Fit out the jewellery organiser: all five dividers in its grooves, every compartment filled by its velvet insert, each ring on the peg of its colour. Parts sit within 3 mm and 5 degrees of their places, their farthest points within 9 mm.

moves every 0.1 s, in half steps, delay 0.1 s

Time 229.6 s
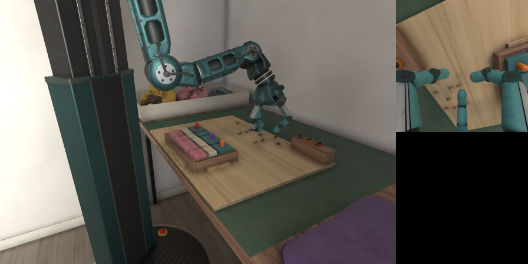C523 R555572420499600500408499538040t500466640i522513637m478513637e478521405

R552502511499492497500t500505499
R552502511498492499500t500496503i499499499m501499499
R552504511500492500500t500495502i496498498m505497498
R552504511501494498500t500502500i500500499m501500500
R550504510501494498500t500506498i501500501
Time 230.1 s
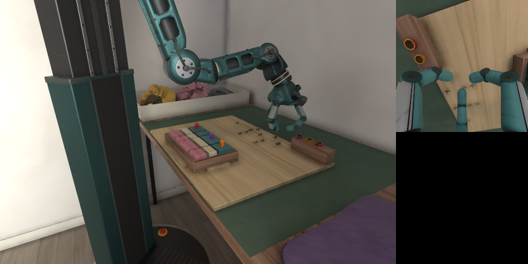C523 R569573423499600500405499531034t500471639i520511636m480512636e490518408

R546502510500494500500i502501501m498501501
R539502510500494500500
R537502509501494498500
R536504508501494498500
R530502506
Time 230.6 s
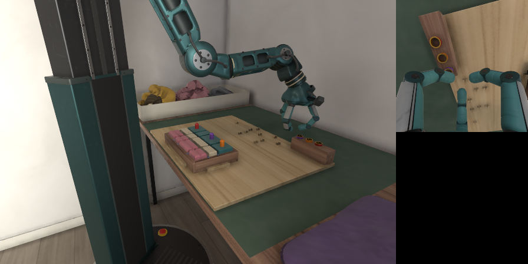C523 R581574426499600500403499526031t500476637i520512636m480512636e501514411

R524502506500496500500
R516500503
R510500502
R508500501
R506502502
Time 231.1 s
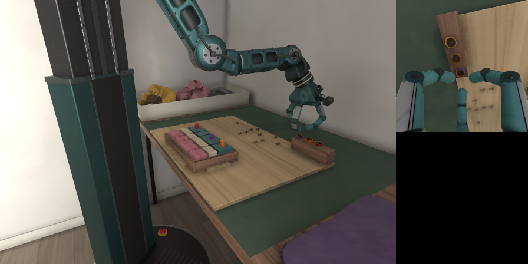C523 R587574427499600500403499523031t500476637i521512636m480512636e507511412

hold
R502500501500498500500
hold
hold
hold
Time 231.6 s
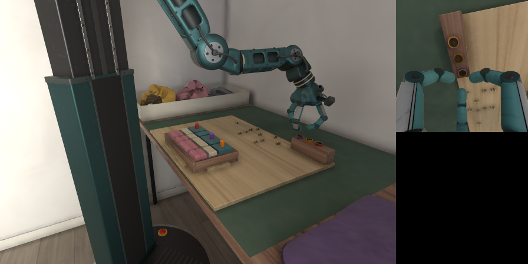C523 R588575427499600500403499523031t500476637i521512636m480512636e508510413

R498504499
R499510497
R499518497
R501526498
R501530498
R501528498
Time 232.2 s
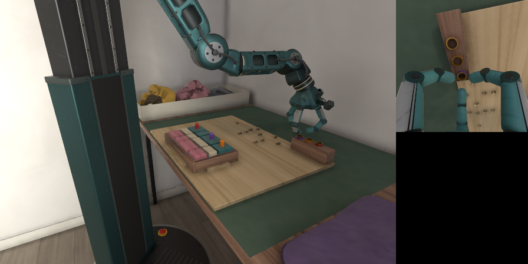C523 R588577427499600500403499523031t500476637i521512636m480512636e508510413

R500520500501500498500
R500512500
R500506500
R500502500
hold
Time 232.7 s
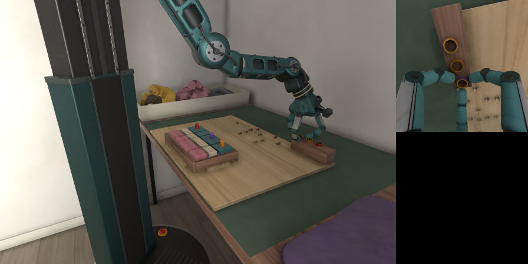C523 R588583427500600500403500522031t500477637i521512636m480512636e509509413

hold
Rt500505500i495497500m505497500
Rt500511500i490494500m510494500
Rt500502499i497498498m503498498
Rt500506496i491495494m509495494
Rt500508493i487493489m513493489
Rt500510494
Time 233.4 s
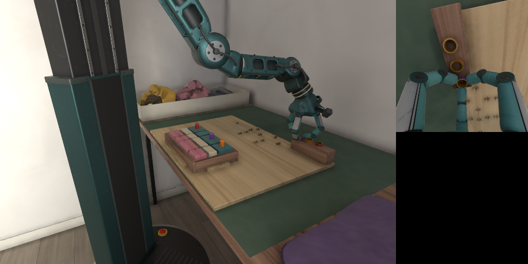C523 R588583427500600500403500523018t500482636i515509635m485509635e509509413

Ri488493492
hold
hold
hold
R500494500
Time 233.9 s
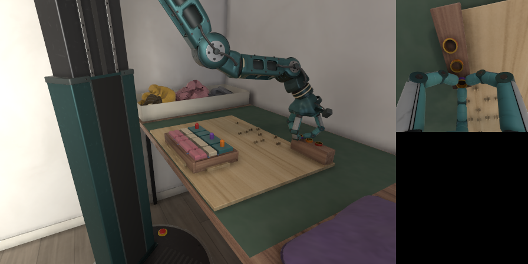C523 R588583427500600500403500523016t500484635i514508635m486508635e509509413

R497484501
R483470499
R459456500
R426458499
R394476499
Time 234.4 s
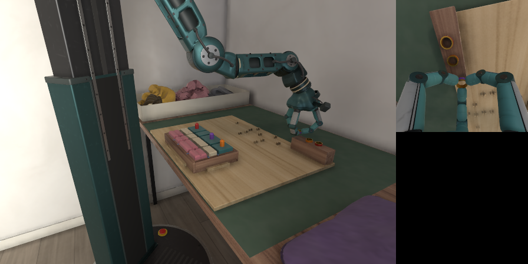C523 R584577427500600500403500523016t500484635i514508635m486508635e504513412

R372494500
R366500500
R363500501
R363502501
R364502499
